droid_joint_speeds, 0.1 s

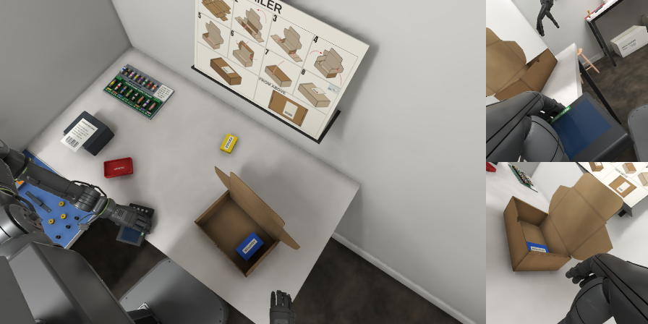R joints -36 64 -1 126 59 -27 -15, 343 -260 131, 13 11 -98, 74 65 17, 78, tips 12 -6 105, 18 85 106, 3 85 105, -11 85 102, -24 84 88. L joints -2 75 -73 109 20 10 12, 192 241 7, 0 -20 -98, -50 85 -17, 81, tips 13 15 101, 18 -92 103, 3 -86 105, -11 -87 102, -23 -83 88. Torso joints 835. Base. Camera 321 -158 1112, 26 27 -93, 72 -70 0

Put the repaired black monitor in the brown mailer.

[0.00, 0.01, 0.00, -0.01, 0.02, 0.01, -0.01, 0.03, 0.000, 0.000, 0.000, 0.000, 0.000, 0.000, 0.000, 0.000, 0.000, 0.000, 0.000, 0.000, 0.000, 0.000, 0.000, -0.02, 0.00, 0.02, 0.01, 0.01, -0.01, -0.02, 0.10, 0.000, -0.090, 0.004, -0.004, 0.051, 0.013, 0.000, 0.038, 0.007, 0.000, 0.000, 0.000, 0.000, 0.000, 0.000, 0.000, 0.000, 0.000, 0.00]
